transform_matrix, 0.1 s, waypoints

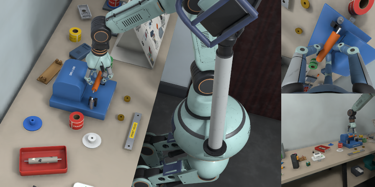R 379 73 121, 0 0 -100, 100 -6 0, 25, tips 0 -22 146, 17 11 145, -17 11 145. Camera 182 1252 1354, 1 -68 -73, -98 -16 13
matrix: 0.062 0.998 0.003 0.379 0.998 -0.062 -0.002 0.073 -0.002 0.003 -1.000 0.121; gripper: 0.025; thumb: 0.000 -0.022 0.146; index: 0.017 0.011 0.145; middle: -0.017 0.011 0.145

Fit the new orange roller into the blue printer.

matrix: 0.055 0.998 -0.006 0.379 0.998 -0.055 0.002 0.073 0.002 -0.006 -1.000 0.096; gripper: 0.011; thumb: 0.000 -0.013 0.143; index: 0.011 0.006 0.142; middle: -0.009 0.005 0.141
